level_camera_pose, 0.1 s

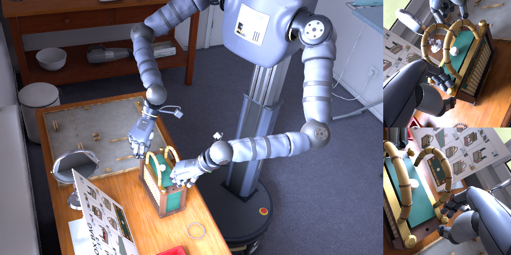R -80 1055 1024, -1 100 1, -45 0 -89, 21, tips 15 29 124, 24 64 125, 6 65 125, -10 40 65, -21 39 57. L 71 1055 890, 0 100 0, 98 0 -17, 19, tips 14 -30 124, 24 -66 126, 6 -63 125, -10 -43 56, -22 -42 51. Base. Camera 1202, 6 67 74, 100 -9 0
R480764506499600501455500411021t500500500i500500500m500500500r500500500l500500500 L518764473500600500598500483019t500500500i500500500m500500500r500500500l500500500 B500500500

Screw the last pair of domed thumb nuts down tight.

R480763506500600500462499407021r500500501l500500502 L518764473500600500598500482019i500499500l501501501
